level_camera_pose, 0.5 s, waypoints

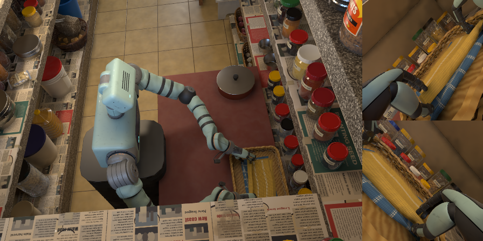R 170 1433 428, 31 95 2, 95 -31 5, 19, tips 11 22 104, 17 54 108, 4 53 104. L 161 1431 627, 30 95 -6, -93 31 20, 32, tips 10 -22 105, 17 -61 106, 3 -72 105. Base. Camera 2270, -9 85 52, 99 11 0
R542858357531595502595469505019t500500500i500500500m500500500 L540858407530595494407531520032t500500500i500500500m500500500 B500500500

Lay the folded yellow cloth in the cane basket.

R539855357531595502595469505033t502492500i501511498m500511501 L537854407530595494407531520049t502516500i500488499
